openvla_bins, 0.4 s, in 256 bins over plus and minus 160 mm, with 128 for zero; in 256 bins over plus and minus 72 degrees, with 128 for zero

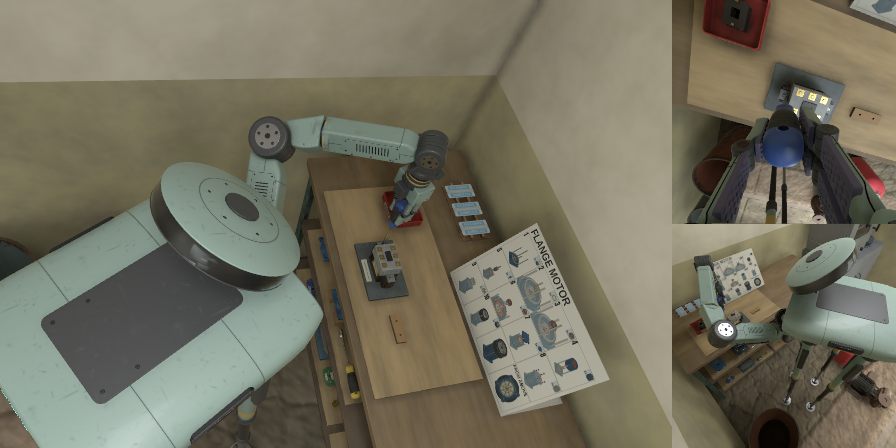R 164 -33 1368, -19 52 83, 49 79 -38, 31. Base. Camera 1341, 19 -52 -83

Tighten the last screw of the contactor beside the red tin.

125 128 128 145 81 52 46 128 128 128
